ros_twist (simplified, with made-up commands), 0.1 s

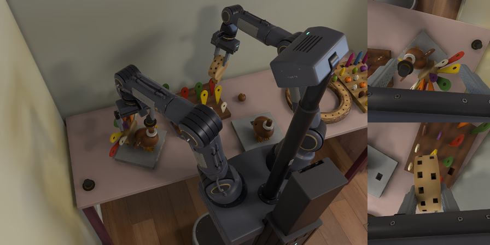R 532 -71 307, -3 17 -98, 88 47 6, 37. L 344 381 340, 0 0 -100, 0 100 0, 110. Base. Camera -413 538 1318, 55 -25 -79, -42 -91 0

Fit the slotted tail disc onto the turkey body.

right_twist: {linear: {x: -0.059, y: -0.031, z: -0.002}, angular: {x: -0.07, y: -0.20, z: 0.78}}
right_gripper: {position: 0.000}
left_twist: {linear: {x: 0.000, y: 0.000, z: 0.000}, angular: {x: 0.00, y: 0.00, z: 0.00}}
left_gripper: {position: 0.110}
cmd_vel: {linear: {x: 0.000, y: 0.000}, angular: {z: 0.00}}
